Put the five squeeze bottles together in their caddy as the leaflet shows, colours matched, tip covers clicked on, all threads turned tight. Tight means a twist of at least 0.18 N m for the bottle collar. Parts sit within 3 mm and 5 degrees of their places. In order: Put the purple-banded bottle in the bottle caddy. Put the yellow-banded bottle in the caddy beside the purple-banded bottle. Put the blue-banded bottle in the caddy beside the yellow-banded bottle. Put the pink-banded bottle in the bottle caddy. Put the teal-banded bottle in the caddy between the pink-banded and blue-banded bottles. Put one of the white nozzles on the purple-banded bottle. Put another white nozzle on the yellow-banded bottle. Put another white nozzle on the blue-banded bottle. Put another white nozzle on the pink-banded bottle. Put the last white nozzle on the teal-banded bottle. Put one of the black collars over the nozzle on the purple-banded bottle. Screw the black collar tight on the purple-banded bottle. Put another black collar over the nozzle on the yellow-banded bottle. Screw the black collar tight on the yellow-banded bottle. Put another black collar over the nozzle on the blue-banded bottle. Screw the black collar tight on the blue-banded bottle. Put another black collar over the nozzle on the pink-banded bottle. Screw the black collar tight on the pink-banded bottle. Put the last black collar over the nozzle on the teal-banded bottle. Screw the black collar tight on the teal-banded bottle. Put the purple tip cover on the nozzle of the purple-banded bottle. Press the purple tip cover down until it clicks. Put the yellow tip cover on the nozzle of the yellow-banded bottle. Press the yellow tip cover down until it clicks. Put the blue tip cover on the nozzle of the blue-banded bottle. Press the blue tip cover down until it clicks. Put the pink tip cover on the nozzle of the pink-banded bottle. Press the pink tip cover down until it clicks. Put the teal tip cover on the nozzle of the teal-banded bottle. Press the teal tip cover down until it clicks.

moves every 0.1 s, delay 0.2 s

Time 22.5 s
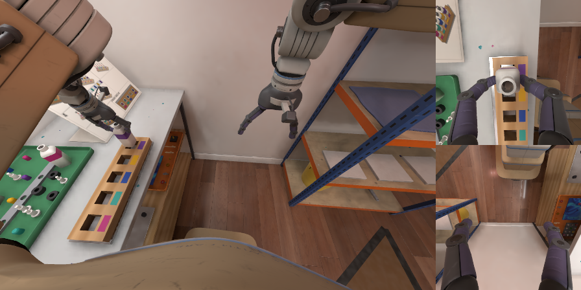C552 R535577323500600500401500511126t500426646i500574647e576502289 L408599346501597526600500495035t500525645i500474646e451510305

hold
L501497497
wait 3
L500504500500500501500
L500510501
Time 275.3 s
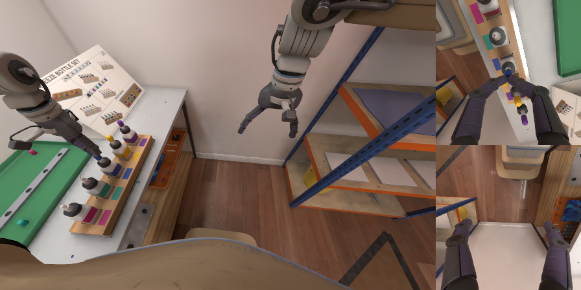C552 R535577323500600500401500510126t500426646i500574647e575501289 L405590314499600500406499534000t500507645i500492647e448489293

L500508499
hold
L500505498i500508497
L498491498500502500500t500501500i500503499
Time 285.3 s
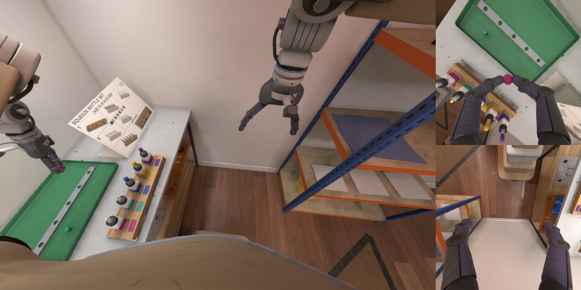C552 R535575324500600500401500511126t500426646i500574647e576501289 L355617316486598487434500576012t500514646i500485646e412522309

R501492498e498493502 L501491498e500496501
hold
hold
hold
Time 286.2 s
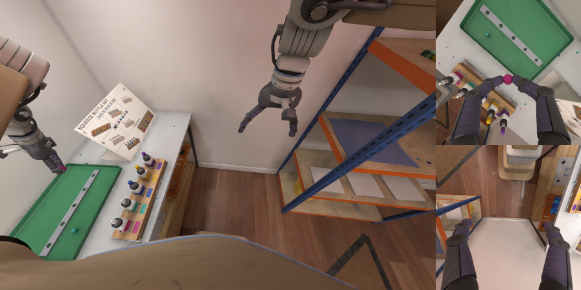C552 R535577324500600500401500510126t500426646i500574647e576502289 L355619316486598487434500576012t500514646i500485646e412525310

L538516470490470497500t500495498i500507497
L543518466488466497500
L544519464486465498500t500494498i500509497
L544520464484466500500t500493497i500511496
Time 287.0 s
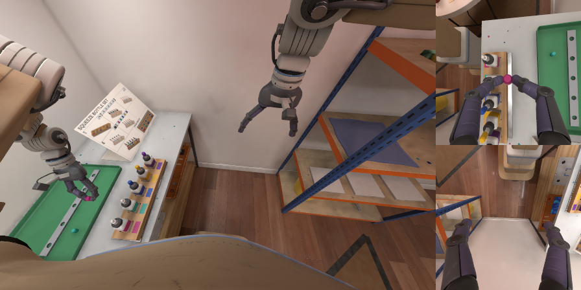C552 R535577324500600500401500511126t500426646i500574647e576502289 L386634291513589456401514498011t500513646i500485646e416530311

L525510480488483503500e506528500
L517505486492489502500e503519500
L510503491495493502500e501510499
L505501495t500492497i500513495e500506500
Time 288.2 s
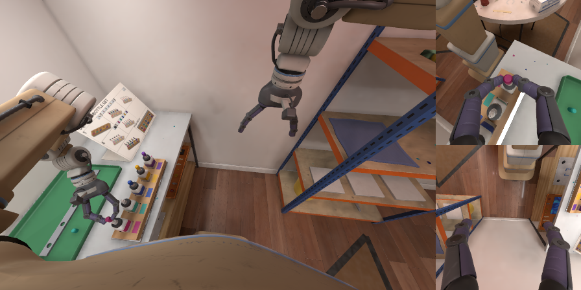C552 R535577324500600500401500511126t500426646i500574647e576502289 L402641278528577442410500457012t500514646i500485646e419545312

L500506498e500510498
L500509498e498514498
L501510499500500500500e499513497
L501507498
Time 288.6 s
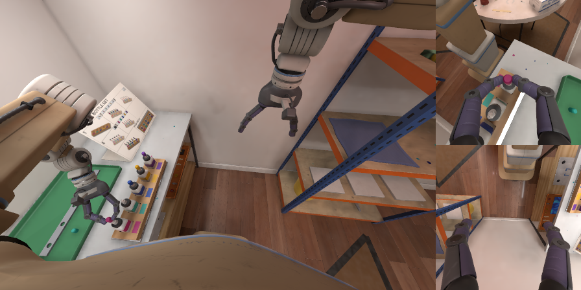C552 R535577324500600500401500510126t500426646i500574647e576502289 L402643278528577442410500457012t500514646i500485646e419547312

L501504498
hold
hold
Lt500495498i500508497
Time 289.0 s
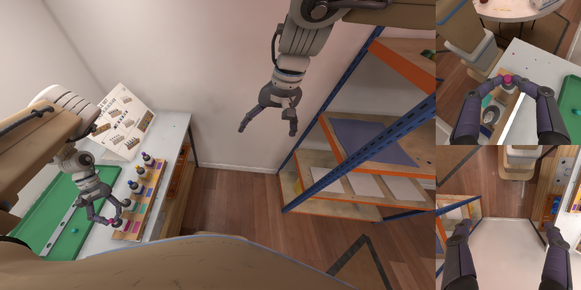C552 R535577324500600500401500510126t500426646i500574647e576502289 L402647278528577442410500457012t500513646i500485646e419551311

Lt500494497i500510496
Lt500495498i500508497
Lt500498499i500503499
Lt500501500i500499500
Lt500503500i500496500
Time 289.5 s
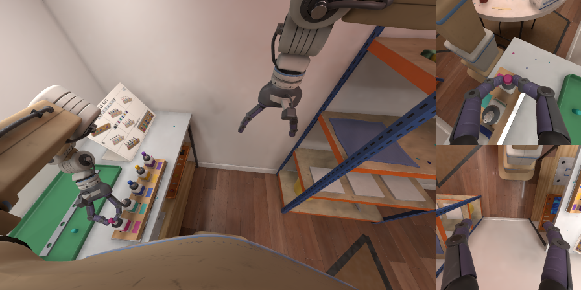C552 R535577324500600500401500511126t500426646i500574647e576502289 L402647278528577442410500457012t500514645i500485646e419551311

Lt500504500i500495500
hold
Lt500503500i500499500
Lt500503500
L501496498i500500501
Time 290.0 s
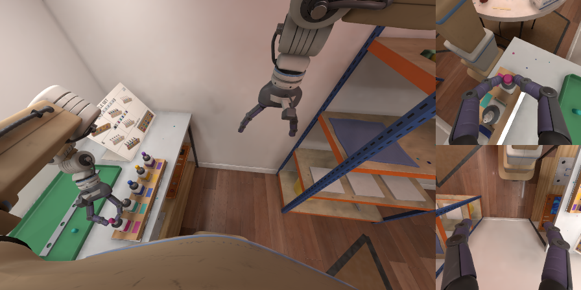C552 R535577324500600500401500511126t500426646i500574647e576502289 L402647278528577442410500457021t500518646i500480646e419551311

L501485498
L501476499502500501500t500496500i500504500
L503480497511500506500i500506500
L504491496521500510500
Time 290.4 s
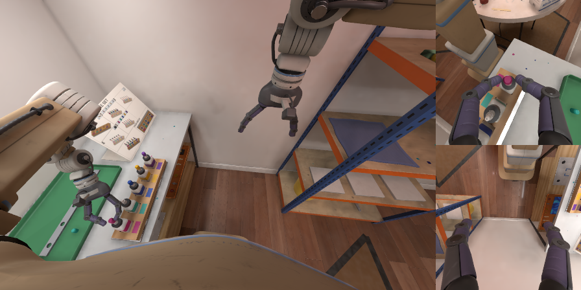C552 R535577324500600500401500511126t500426646i500574647e576502289 L402643278528577443410500457023t500520646i500480647e420550311

L503495495527500513500t500496501i500505500
L502496495529500514500t500496501i500506500
L501497495528500513500t500496500i500506500
R500499498 L501497495526500512500t500494500i500506500
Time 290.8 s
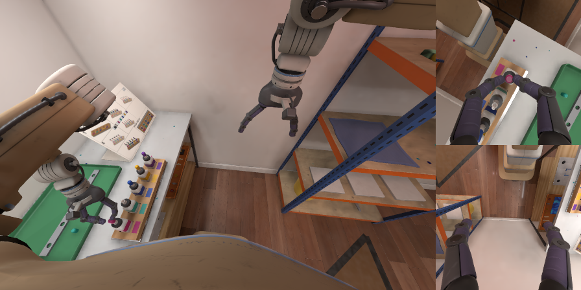C552 R535577324500600500401500511126t500426646i500574647e575502289 L403640277512596476410500457010t500514646i500488647e432541313

L500499496516500509500t500494500i500506500
L500502498t500495500
L502505499t500498499i500503499
L502507499t500494497i500509496
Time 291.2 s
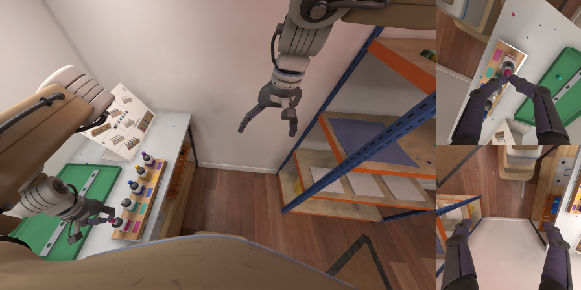C552 R535577324500600500401500510126t500426646i500574647e576502290 L402640277500600499410500457000t500508646i500493647e431543313

L501508499t500490495i500514493
L500509498t500495499i500505499
L499508498t500493498i500508498
hold
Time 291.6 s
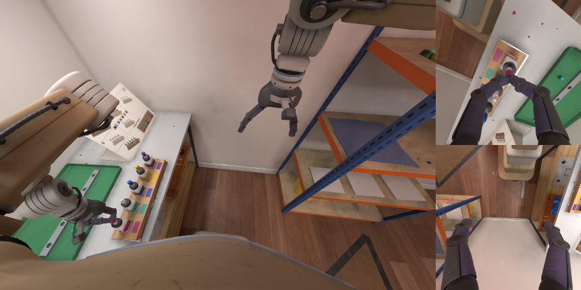C552 R535577324500600500401500510126t500426646i500574647e575502290 L402643277500600500410500457000t500508646i500496645e431546313

hold
L499508499500500499500
hold
L499505498
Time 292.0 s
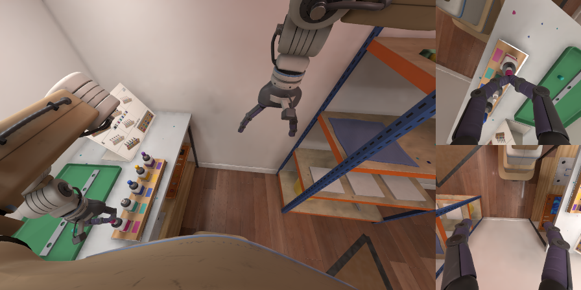C552 R535577325500600500401500511126t500426646i500574647e575502290 L402642278499600500410499457000t500508646i500496645e431546313

L499491498t500499499i500502500
L495477498500500500500t500508500i500491501
L479481497t500514500i500484500
L463499496i500484500
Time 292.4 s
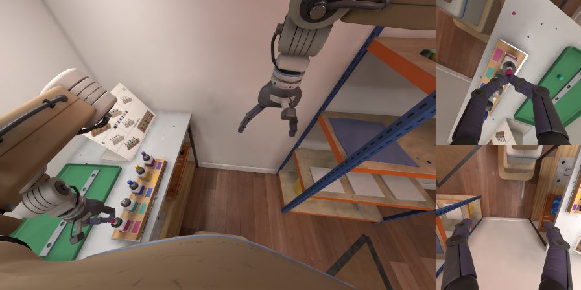C552 R535577324500600500401500511126t500426646i500574647e575502290 L402639277500600500410500457000t500508646i500495646e431544313

L452519495
L449531496
L449536496500499500500e462529486
L450536496
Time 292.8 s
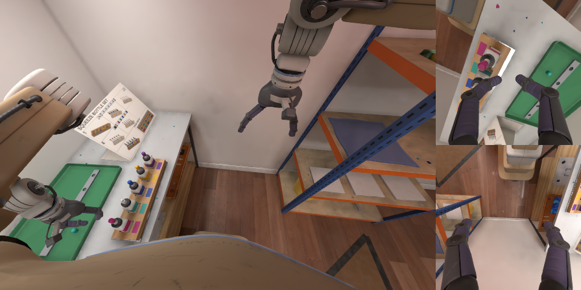C552 R535577324500600500401500510126t500426646i500574647e576502290 L383644276500600500410500457026t500522646i500479646e413547311

L451536497
L453535497
L455533497501499501500
L457531497e475530469
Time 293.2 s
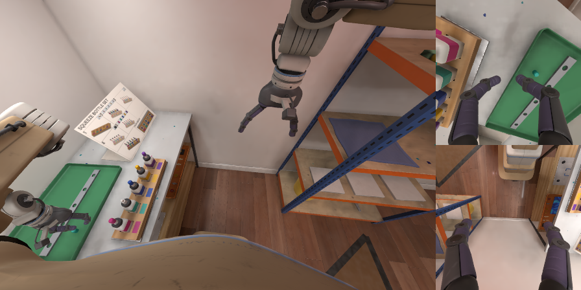C552 R536577324500600500401500511126t500426646i500574647e576502290 L365659275501600499410501456027t500522646i500478646e400556304

L464525498e483531470
L475519498e489525474
L484513499e492517480
L492507499e495510488
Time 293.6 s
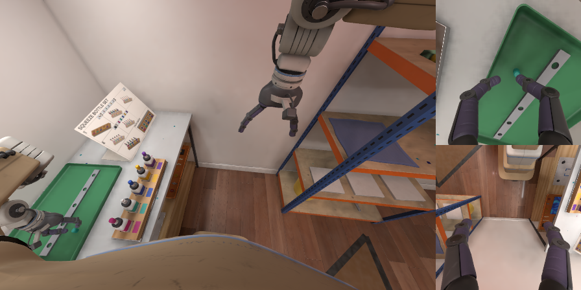C552 R536577324500600500401500511126t500426646i500574647e577502290 L346672274501600499410500456027t500522646i500478646e388571288

L497502499e498506494
L499500498e500505496
L500499499e502504498
Le502503499
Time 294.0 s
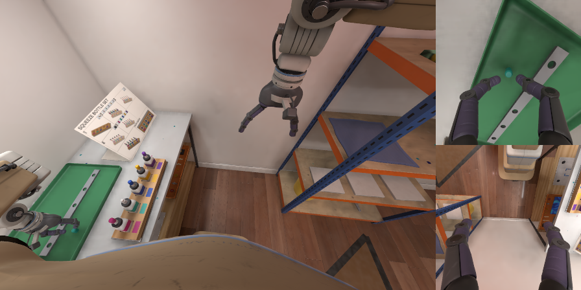C552 R536577324500600500401500511126t500426646i500574647e577502290 L343675274501600500410500455027t500522646i500478646e386574284

hold
hold
L502506499500499500500
L502514499t500494499i500504500e502513489
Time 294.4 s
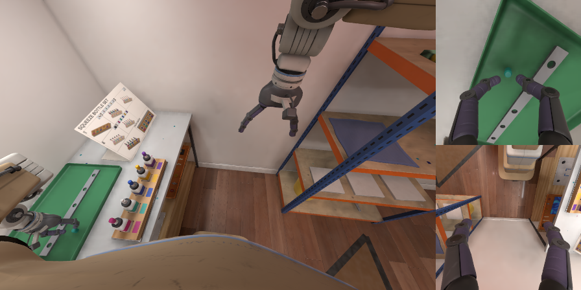C552 R536577324500600500401500511126t500426646i500574647e576502290 L343675274500600500410500455027t500522646i500478646e387575284

L501515498e503515488
L502512498t500494500e501509490
L501506499t500496500i500504500
Lt500496500i500504500
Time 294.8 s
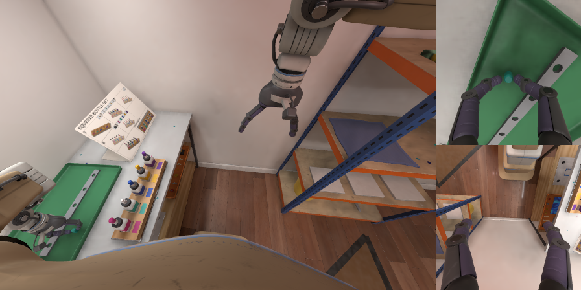C552 R536577324500600500401500511126t500426646i500574647e576501290 L343681274500600500411500455019t500517646i500481646e387579281

Lt500495500i500504500
Lt500499500i500501500
Lt500496498i500507497
Lt500492496i500513494
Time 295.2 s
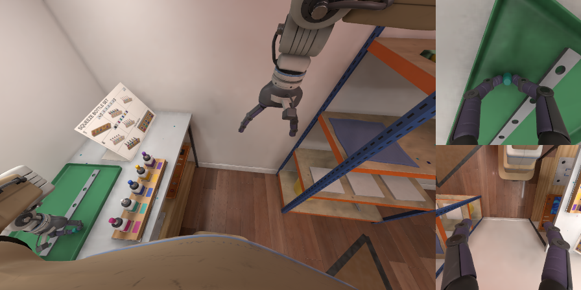C552 R536577325500600500401500511126t500426646i500574647e576502290 L343682274500600500411500455013t500513646i500483647e387580279

L502496499t500490495i500516493
L504486499i500515494
L509474501t500490496
L525468507
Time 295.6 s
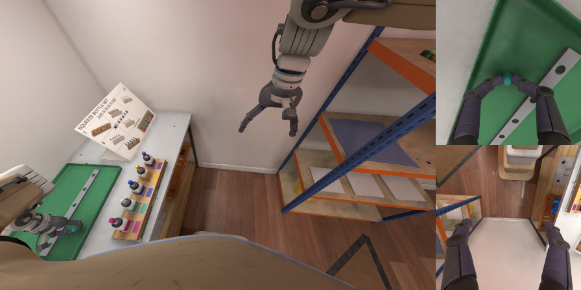C552 R536577325500600500401500511126t500426646i500574647e577502290 L344680274500600500411500455011t500512645i500485646e388579281

L540465512
L547465516500501501500
L550466517500501500500e542474537
L551467517e538463534
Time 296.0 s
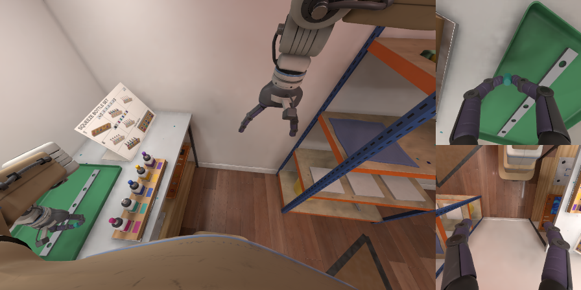C552 R536577325500600500401500511126t500426646i500574647e577502290 L355668278499600500411500455011t500512645i500485646e398576293

L552467516e541464528
L551467516499501499500e545464523
L552467516e546459519
L550469515
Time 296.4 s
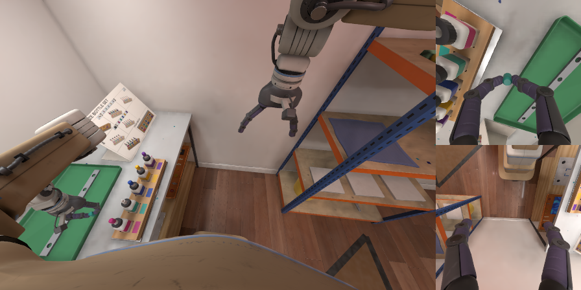C552 R535577324500600500401500510126t500426646i500574647e576502290 L379652287499600501410499456011t500512645i500485646e421559309

L546472514
L540480512499501499500
L532489509
L521496505
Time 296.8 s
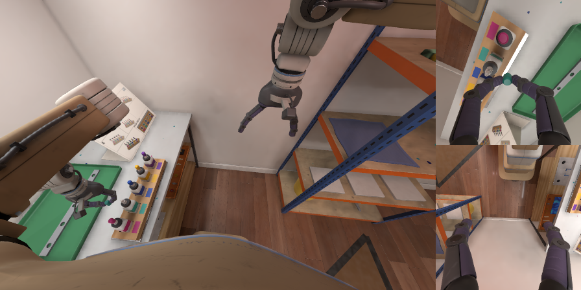C552 R535577324500600500401500511126t500426646i500574647e575501289 L398641293499600500410499457011t500512645i500485646e440546312

L512500503
L506502501
hold
L501499499
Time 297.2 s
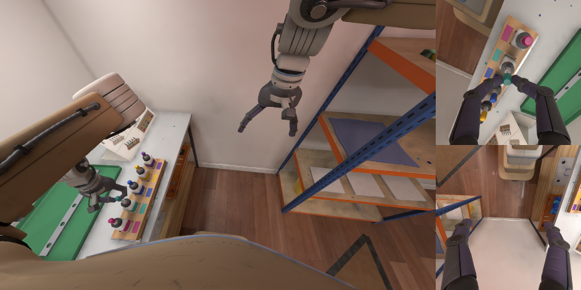C552 R535577324500600500401500510126t500426646i500574647e575501289 L404641295500600499410499457011t500512645i500485646e447544311

hold
hold
L499502498
L498507498500500499500
L499510499
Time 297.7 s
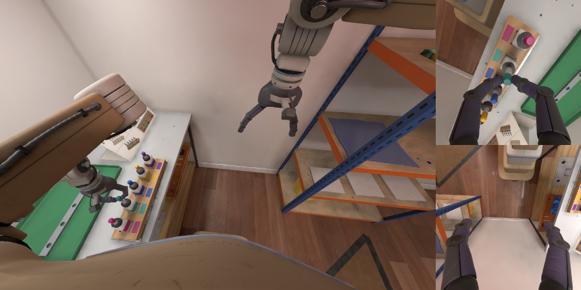C552 R535577324500600500401500510126t500426646i500574647e575501289 L404641296500600500410500457011t500512645i500485646e447545311

L500510499
L501507498
L501504499
hold
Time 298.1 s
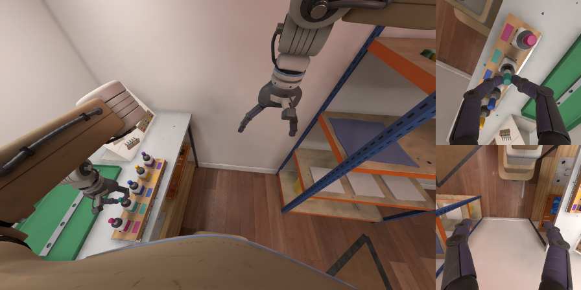C552 R535577324500600500401500511126t500426646i500574647e576501289 L404646296501600499410500457011t500512645i500485646e446549311

L501500498
hold
hold
Lt500493497i500511496
Lt500498499i500504499
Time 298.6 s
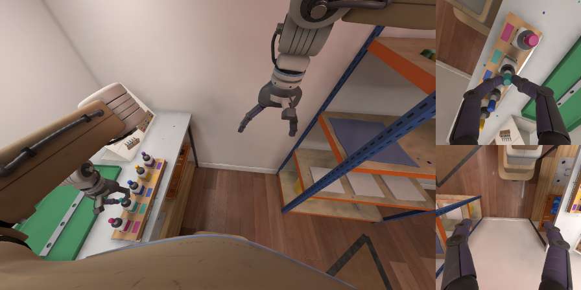C552 R535577324500600500401500511126t500426646i500574647e575501290 L404647296501600499410500457011t500512645i500485646e446549311

Lt500501500i500499500
Lt500503500i500497500
Lt500503500i500496500
hold
Lt500504500i500499500
hold
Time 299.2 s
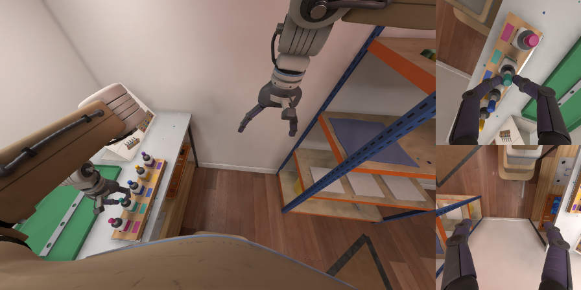C552 R535577324500600500401500510126t500426646i500574647e575501289 L404647295501600499410500457017t500516645i500482646e446549311

L501496499t500503501i500500501
L501485499
L501475499t500496501i500504501
L501480499t500494500i500505500
